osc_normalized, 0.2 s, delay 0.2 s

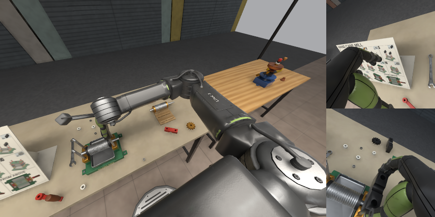R 458 72 1008, 2 25 -97, 100 0 2, 77, tips 14 2 125, 23 94 126, 6 94 125, -11 43 56, -22 42 51. L 413 337 1152, 0 0 -100, -83 -56 0, 96, tips 15 10 123, 24 -103 125, 6 -104 125, -10 -40 66, -21 -40 59. Base. Head -28 47. Camera 94 -35 1419, 60 -32 -73, -47 -88 0

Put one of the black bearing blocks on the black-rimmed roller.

[0.001, -0.002, -0.088, 0.000, 0.000, 0.000, -0.30, 0.000, 0.000, 0.000, 0.000, 0.000, 0.000, 0.000, 0.000, 0.000, 0.000, 0.000, 0.000, 0.000, 0.000, 0.000, 0.000, 0.000, 0.000, 0.000, 0.000, 0.000, -1.00, 0.000, 0.000, 0.000, 0.000, 0.000, 0.000, 0.000, 0.000, 0.000, 0.000, 0.000, 0.000, 0.000, 0.000, 0.000, 0.000, 0.000, 0.000, 0.000, 0.000]
